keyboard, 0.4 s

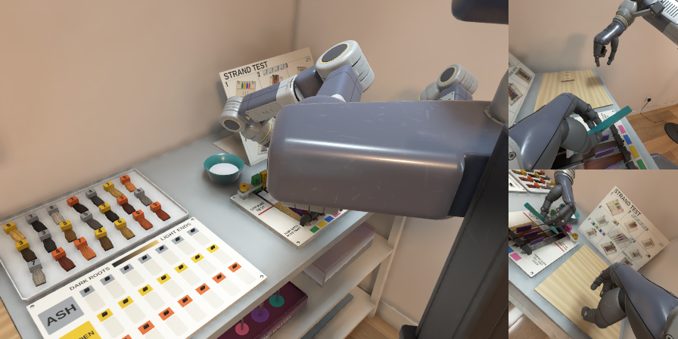R 393 545 950, 0 100 -1, -81 0 59, 21, tips 15 22 125, 15 72 126, 6 43 74, -10 40 66, -21 39 59. L 153 581 867, 46 77 -45, -71 2 -71, 9, tips 15 -33 124, 24 -56 126, 6 -57 125, -11 -43 56, -22 -42 51. Base. Camera 692, 2 56 83, 100 -3 0

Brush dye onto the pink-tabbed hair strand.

R> x1 L> a9 f10 w32 x9
